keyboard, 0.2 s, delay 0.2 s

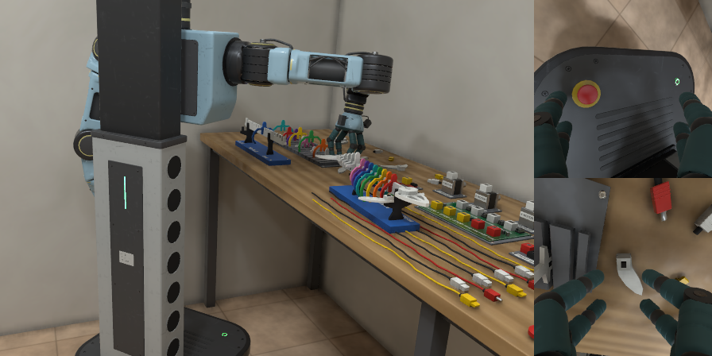R 255 368 1579, -15 98 -12, 64 0 -77, 38, tips 18 -27 131, 19 27 131, -19 27 131, -19 -27 131. L -294 828 1530, 53 85 -4, 76 -49 -43, 112, tips 19 66 131, 19 -66 131, -19 -66 131, -19 66 131. Base. Camera 1173, 1 27 96, 100 -5 0

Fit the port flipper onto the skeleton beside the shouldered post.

R> f8 s1 x17 thumb 0 5 0 index 0 -3 0 middle 0 -3 0 ring 0 4 0
